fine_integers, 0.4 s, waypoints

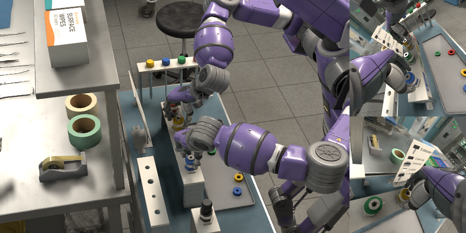R 522 -18 155, 0 -1 -100, 72 -70 0, 40, tips 15 19 125, 24 74 126, 6 74 126, -10 40 63. L 520 151 154, 0 1 -100, -27 96 1, 40, tips 15 -19 125, 24 -74 125, 7 -73 125, -10 -41 62. Base. Camera 773 1155 1268, -15 -72 -68, -98 19 1
52174,-1817,15541,28882,12218,-75,4014,1535,1880,12486,2389,7417,12579,567,7371,12554,-966,3986,6332,52048,15067,15406,4225,-31096,-184,3966,1461,-1928,12468,2407,-7442,12524,669,-7348,12531,-1038,-4101,6241,0,0,0

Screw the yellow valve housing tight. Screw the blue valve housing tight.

52189,-1929,15548,23041,21214,-22,3894,1550,1907,12487,2387,7441,12576,666,7343,12553,-984,3988,6535,52007,14967,15491,14483,-27873,-98,3966,1391,-1973,12468,2407,-7335,12536,667,-7356,12528,-1040,-4069,6448,9,6,-1
